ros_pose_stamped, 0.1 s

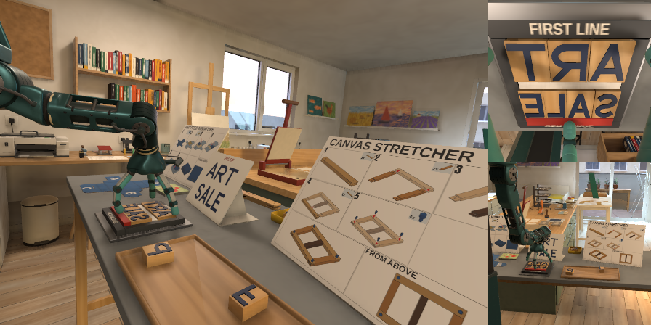R 402 179 43, -2 -1 -100, 12 -99 1, 148, tips 0 -96 146, 83 48 147, -54 31 151. Base. Camera 635 -498 271, 4 99 -14, 100 -3 7
pose: {position: {x: 0.4021, y: 0.1789, z: 0.0427}, orientation: {x: 0.998, y: 0.061, z: -0.008, w: 0.004}}
gripper: {position: 0.1478}
thumb: {thumb_x: 0.0000, thumb_y: -0.0961, thumb_z: 0.1462}
index: {index_x: 0.0831, index_y: 0.0480, index_z: 0.1467}
middle: {middle_x: -0.0545, middle_y: 0.0315, middle_z: 0.1513}
base: {forward: 0.0000, left: 0.0000, turn_left: 0.000}

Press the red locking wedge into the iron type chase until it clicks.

pose: {position: {x: 0.4011, y: 0.1782, z: 0.0566}, orientation: {x: 0.998, y: 0.062, z: -0.001, w: -0.001}}
thumb: {thumb_x: 0.0000, thumb_y: -0.0970, thumb_z: 0.1463}
index: {index_x: 0.0825, index_y: 0.0484, index_z: 0.1469}
middle: {middle_x: -0.0533, middle_y: 0.0311, middle_z: 0.1524}
base: {forward: -0.0002, left: 0.0000, turn_left: 0.000}
